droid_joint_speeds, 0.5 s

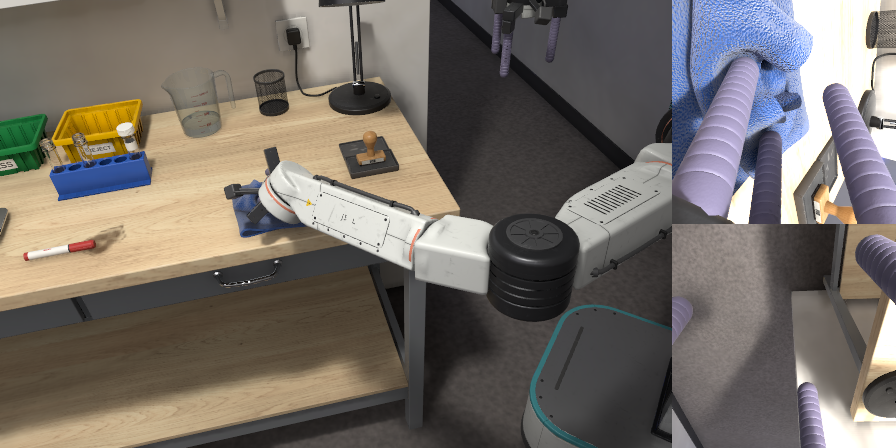R joints 137 22 79 104 99 107 -137, 434 24 1111, 0 0 -100, 0 100 0, 116. L joints 100 73 76 80 -32 -47 -130, 763 453 951, 67 -51 -53, 42 -32 85, 50. Torso joints 635. Camera 97 1112 1605, 48 -61 -64, -83 -56 -9

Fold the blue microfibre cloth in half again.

[0.00, 0.00, 0.00, 0.00, 0.00, 0.00, 0.00, 0.00, 0.33, 0.01, -0.16, 0.14, -0.45, -0.02, 0.72, 0.53, 0.000]
